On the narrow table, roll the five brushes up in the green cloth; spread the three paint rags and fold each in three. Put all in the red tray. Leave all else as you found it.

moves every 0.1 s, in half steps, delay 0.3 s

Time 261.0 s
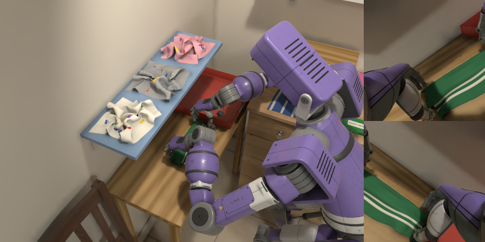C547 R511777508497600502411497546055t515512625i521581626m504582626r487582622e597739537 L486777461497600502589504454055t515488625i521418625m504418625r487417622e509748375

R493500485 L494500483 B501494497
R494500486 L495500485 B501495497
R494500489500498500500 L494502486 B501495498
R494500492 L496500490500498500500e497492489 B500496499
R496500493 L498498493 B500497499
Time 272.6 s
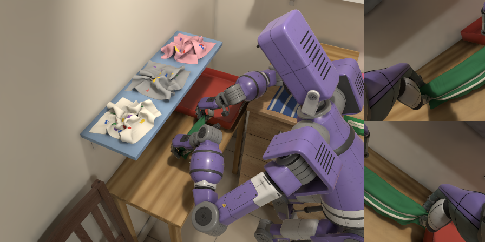C547 R513773507491599505411489545002t516542622i521560625m504558624r487556622e598741541 L489773461491599505589510455000t516458623i522442626m504443625r488447622e512746374

R511480510506500513500 L513480511506500513500
R511482514507500512500 L513482513506500513500
R512486516506500510500 L511486514506500513500
R513488518505500511500 L513488518506500513500
R513490529505500511500e537488517 L513492529506502510500
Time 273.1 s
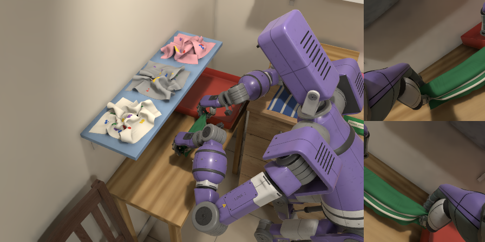C547 R514770508484598508412482545002t516542622i521560625m504558624r487556622e601740542 L491770463485598508588517455000t516458623i522442626m504443625r488447622e512746374

R514494543506500510500 L516496544505502509500
R516498553505500509500 L515496552505502509500e498512550
R517500558504500510500 L516498556505502509500e498510555
R516498561504500510500 L516498561504502510500e503512559
R515498563505500509500 L515498563504502510500e507514561
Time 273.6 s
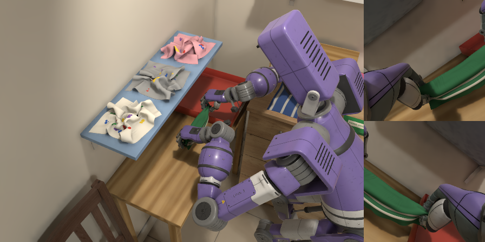C547 R518767516474596514415471544002t516542622i521560625m504558624r487556622e610738546 L494767470474596514585529456000t516457623i522442626m504443625r488447622e512750381

R515498563505500509500 L515498563505502509500e507510557
R514500562504500510500 L514500562505504509500
R512500565502500508500 L512500565504504507500
R510500566502500503500 L509500565502502503500
R507500569 L509500567501502502500
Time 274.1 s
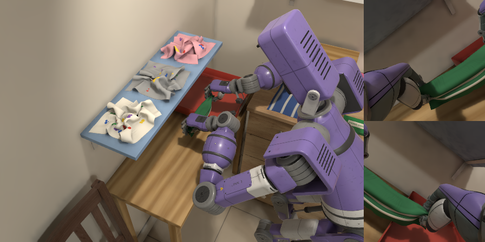C547 R522767533466593517418462542002t516542622i521560625m504558624r487556622e626733550 L498767487467593518581538456000t516457623i522442626m504443625r488447622e513753397

R507502569501500502500 L507502569501504502500e508494559
R505502570 L505502570e508490556
R505500570501500502500 L504502568503502501500e513490555
R505500570 L504500568504504502500
R503502566501500502500 L502502564
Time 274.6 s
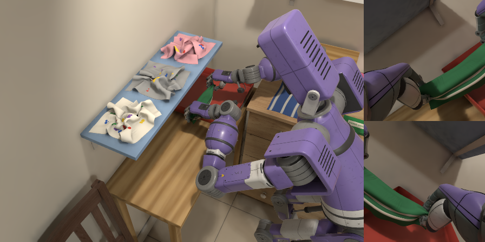C547 R524767551463591519419458541001t516542622i521560625m504558624r487556622e635728551 L500767506464591521578542454000t516457623i522442626m504443625r488447622e516753414

R498502562 L500502561501502502500
R497502560501502502500 L497502560501504502500
R490504553 L490504553
R482506546501500502500e479496504 L482504544503504501500
R477508542 L477506542e503478528
